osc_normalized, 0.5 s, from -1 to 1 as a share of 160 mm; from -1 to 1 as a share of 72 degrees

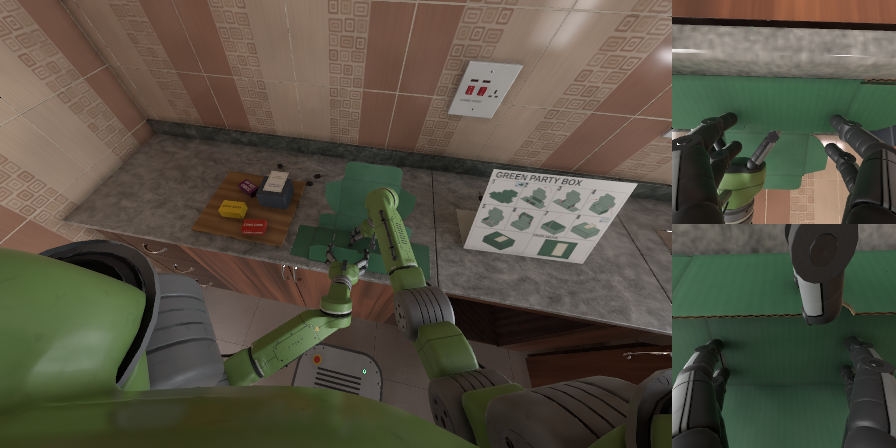R 530 -27 896, 1 0 -100, -2 100 0, 126, tips 19 -74 147, 18 75 146, -18 75 146, -18 -74 147. L 451 47 940, 88 1 -47, -1 100 0, 101, tips 18 58 147, 18 -59 146, -18 -58 147, -18 58 147. Base. Head 12 56. Camera 98 16 1644, 55 12 -83, 21 -98 0

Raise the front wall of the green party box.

[-0.008, 0.001, 0.005, 0.000, 0.000, 0.000, -0.87, 0.000, 0.000, 0.000, 0.000, -0.006, 0.001, 0.000, 0.001, 0.008, 0.000, 0.000, 0.000, 0.052, -0.001, -0.065, 0.000, 0.000, 0.000, -0.59, 0.000, 0.000, 0.000, 0.000, 0.000, 0.000, 0.000, 0.000, 0.000, 0.000, 0.000, 0.000, 0.000, 0.000, 0.000, 0.000, 0.000]
